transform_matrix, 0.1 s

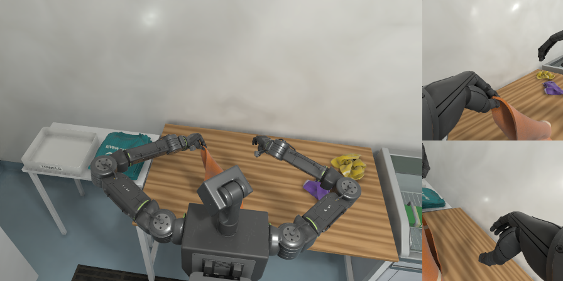R 574 -126 490, 21 23 -95, 93 24 26, 49, tips 13 8 105, 18 70 105, 3 70 105, -11 70 102, -23 72 92. L 556 110 487, 13 -53 -84, -95 18 -26, 0, tips 12 -34 105, 19 -42 106, 4 -43 106, -11 -38 102, -24 -40 92. Base. Camera -517 -1 1651, 69 5 -72, 11 -99 3
right matrix: -0.291 0.934 0.208 0.574 0.942 0.242 0.232 -0.126 0.167 0.264 -0.950 0.490; gripper: 0.049; thumb: 0.013 0.008 0.105; index: 0.018 0.070 0.105; middle: 0.003 0.070 0.105; ring: -0.011 0.070 0.102; little: -0.023 0.072 0.092
left matrix: -0.287 -0.949 0.127 0.556 -0.826 0.178 -0.534 0.110 0.485 -0.258 -0.836 0.487; gripper: 0.000; thumb: 0.012 -0.034 0.105; index: 0.019 -0.042 0.106; middle: 0.004 -0.043 0.106; ring: -0.011 -0.038 0.102; little: -0.024 -0.040 0.092
base: 0.000 0.000 0.000

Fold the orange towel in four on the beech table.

right matrix: -0.291 0.934 0.207 0.574 0.942 0.242 0.232 -0.148 0.167 0.263 -0.950 0.490; middle: 0.004 0.071 0.105; little: -0.024 0.072 0.092
left matrix: -0.287 -0.950 0.126 0.556 -0.827 0.179 -0.533 0.110 0.484 -0.257 -0.836 0.487; thumb: 0.017 -0.067 0.085; index: 0.015 -0.022 0.096; middle: 0.004 -0.033 0.100; ring: -0.011 -0.039 0.102; little: -0.023 -0.041 0.092
